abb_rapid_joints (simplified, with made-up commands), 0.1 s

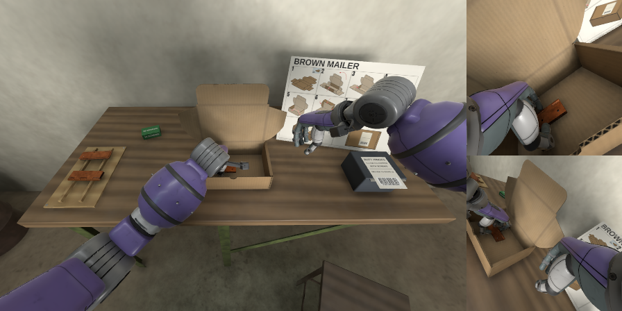R joints 73 55 -45 111 58 -70 19, 532 -200 939, 0 0 -100, 90 43 0, 21, tips 15 29 125, 21 65 126, 4 64 125, -13 65 121. L joints 55 13 -42 96 2 -79 43, 554 38 803, 4 0 -100, -100 0 -4, 18, tips 17 -24 106, 17 -70 107, 6 -45 65, -10 -42 57. Torso joints 426. Base. Head 0 48. Camera 167 0 1306, 67 0 -74, 0 -100 0
T_ROB_R: MoveAbsJ [72.9,54.5,-44.5,111.1,58.4,-69.7,19.2], v10, fine, tool0;
T_ROB_R: g_MoveTo 20.7;
T_ROB_R: Set_thumb [15.1,28.7,124.7];
T_ROB_R: Set_index [21.1,64.6,125.7];
T_ROB_R: Set_middle [3.6,64.3,125.5];
T_ROB_R: Set_ring [-12.9,64.8,121.3];
T_ROB_L: MoveAbsJ [55.2,12.8,-42.3,95.6,2.3,-79.4,43.4], v10, fine, tool0;
T_ROB_L: g_MoveTo 18.1;
T_ROB_L: Set_thumb [17.0,-24.4,106.4];
T_ROB_L: Set_index [16.8,-70.5,107.4];
T_ROB_L: Set_middle [6.2,-44.6,65.2];
T_ROB_L: Set_ring [-9.8,-42.2,57.4];
Set_torso [426.0];
Set_base [0.0,0.0,0.0];
Set_head [0.0,48.1];

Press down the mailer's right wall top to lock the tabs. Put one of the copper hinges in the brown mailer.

T_ROB_R: g_MoveTo 20.5;
T_ROB_R: Set_thumb [15.0,29.0,124.7];
T_ROB_L: MoveAbsJ [55.2,12.8,-42.3,95.5,2.4,-79.3,43.4], v20, fine, tool0;
T_ROB_L: g_MoveTo 23.0;
T_ROB_L: Set_thumb [17.0,-20.4,106.9];
T_ROB_L: Set_index [16.8,-74.4,107.9];
T_ROB_L: Set_middle [6.2,-44.6,64.6];
T_ROB_L: Set_ring [-9.8,-42.2,57.3];
Set_head [0.0,47.9];
